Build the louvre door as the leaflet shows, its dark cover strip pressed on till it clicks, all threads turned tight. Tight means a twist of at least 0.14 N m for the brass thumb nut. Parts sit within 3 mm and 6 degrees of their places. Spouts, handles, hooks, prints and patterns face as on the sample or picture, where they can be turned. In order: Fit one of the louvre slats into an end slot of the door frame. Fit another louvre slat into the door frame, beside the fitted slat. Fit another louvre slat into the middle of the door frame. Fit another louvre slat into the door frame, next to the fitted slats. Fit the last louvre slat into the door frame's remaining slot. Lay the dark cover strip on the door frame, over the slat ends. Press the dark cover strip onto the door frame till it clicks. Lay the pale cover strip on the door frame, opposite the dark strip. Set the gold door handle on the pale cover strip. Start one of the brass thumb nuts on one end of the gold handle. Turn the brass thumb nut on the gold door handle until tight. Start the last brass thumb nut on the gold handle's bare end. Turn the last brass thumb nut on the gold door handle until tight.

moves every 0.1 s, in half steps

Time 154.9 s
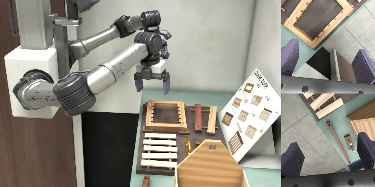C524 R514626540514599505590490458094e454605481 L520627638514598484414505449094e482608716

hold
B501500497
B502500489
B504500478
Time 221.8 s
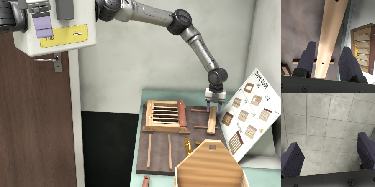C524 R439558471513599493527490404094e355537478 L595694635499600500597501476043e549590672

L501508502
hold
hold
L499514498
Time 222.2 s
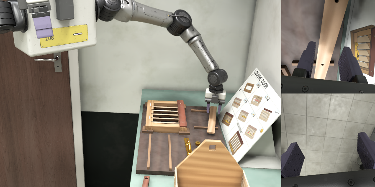C524 R439558471513599493527490404094e355537478 L595694636500600500597500476043e549591672

L500528500
L498536501
L498536501
L500532500
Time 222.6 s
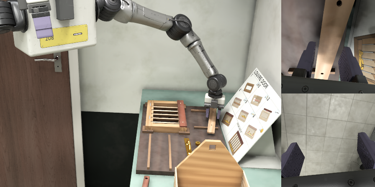C524 R439558471513599493527490404094e355537478 L595702635499600500597500476043e549596668

L500526500
L500514500
hold
hold
L500500500499500498460
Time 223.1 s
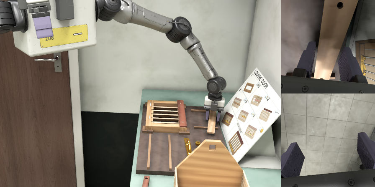C524 R439558471513599493527490404094e355537478 L595704636500600500597500476043e548599667

L500502500500500500460
L500502500500500500460
L500500500
hold
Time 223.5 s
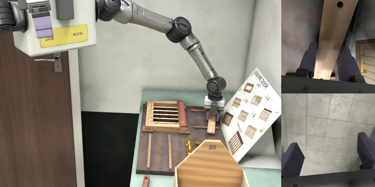C524 R439558471513599493527490404094e355537478 L595704635500600500597500476034e548599667

L501500502500500500466
L500500500
hold
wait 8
L500484500
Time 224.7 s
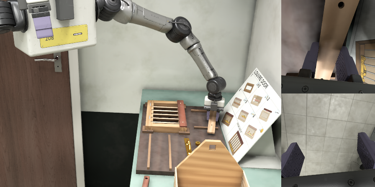C524 R439558471513599493527490404094e355537478 L595704636500600500597500476033e548599667

L500464500
L498436501
L487422501
L457436505500496500500
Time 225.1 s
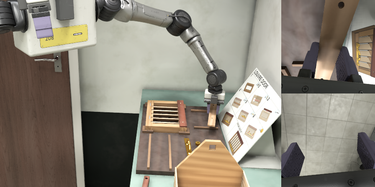C524 R439558471513599493527490404094e355537478 L594693636501600500597499476033e549590673

L424462509500494500500
L399486511499494503500
L392496511499494503500
L392500511501492502500
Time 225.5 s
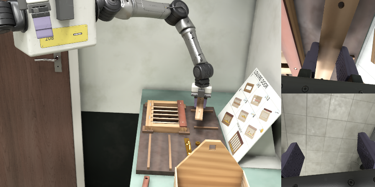C524 R439558471513599493527490404094e355537478 L575688637500600499598499480033e546580683

L390502512501492502500
L390502510500494500500
L390500510500494500500
L390500510498492501500
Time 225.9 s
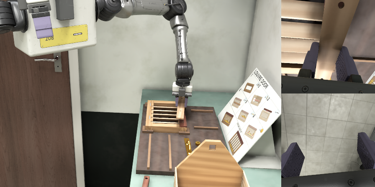C524 R439558471513599493527490404094e355537478 L552688639501600500599499485033e543576688

L392500511499492503500
L392500511501492502500
L394502510500492500500
L399504511500492500500
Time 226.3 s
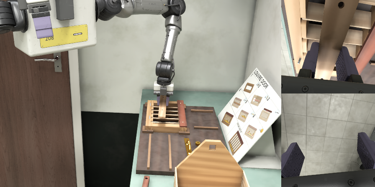C524 R439558471513599493527490404094e355537478 L529688641500600499600500491033e542576689

L411506510500494500500
L444514505
L475520502
L496516500
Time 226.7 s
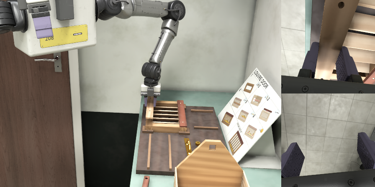C524 R439558471513599493527490404094e355537478 L516690643500600499600499493033e542581688

hold
hold
hold
L500508500
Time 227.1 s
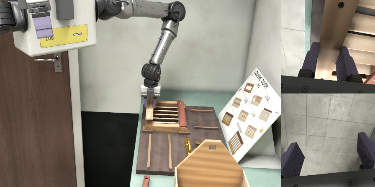C524 R439558471513599493527490404094e355537478 L517691643500600499600500494033e542582688

L501518502501498502500
L501522502
L501520502
L500518500e506512487
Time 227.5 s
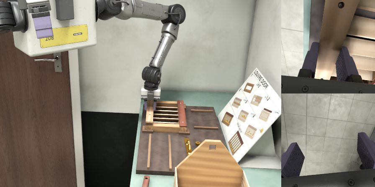C524 R439558471513599493527490404094e355537478 L516696643500600500600500494033e543585687

L500518500
L502516499
L501514502
L500508500
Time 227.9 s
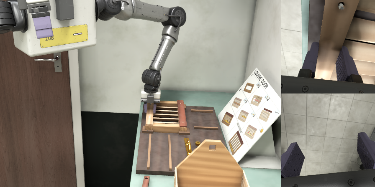C524 R439558471513599493527490404094e355537478 L517699643500600500600500494033e543587684

hold
L500502500
hold
L500502500500500500510
L500502500500500500507
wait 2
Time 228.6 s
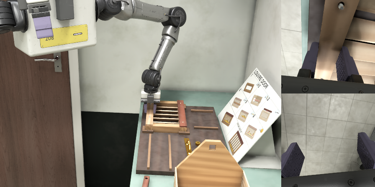C524 R439558471513599493527490404094e355537478 L517699643500600500600500494038e543587684

hold
hold
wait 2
L500484500
L500466500
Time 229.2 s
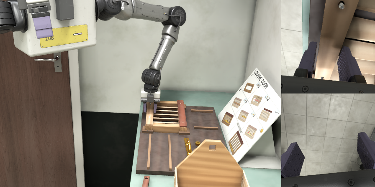C524 R439558471513599493527490404094e355537478 L516697643500600500600500494040e543587685

L502446499
L504438494
L516450470
L533470442500500500491
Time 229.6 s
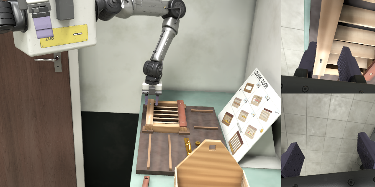C524 R439558471513599493527490404094e355537478 L519686639500600500600500494040e543579688

L544490417500498500500
L550500409
L551504406500498500500
L551504408
